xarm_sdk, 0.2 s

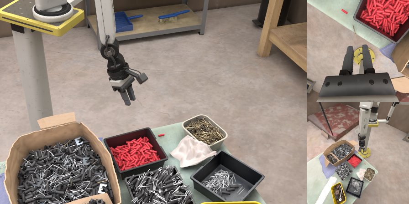R 468 -120 158, 34 4 -94, -12 -99 -8, 17. Camera 930 -1051 986, -29 72 -63, 91 41 5
arm.set_servo_cartesian([467.5, -120.3, 158.4, -174.8, -19.3, -8.4])
arm.set_gripper_position(218)

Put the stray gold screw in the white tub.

arm.set_servo_cartesian([479.5, -103.6, 113.3, -174.5, -19.6, -3.5])
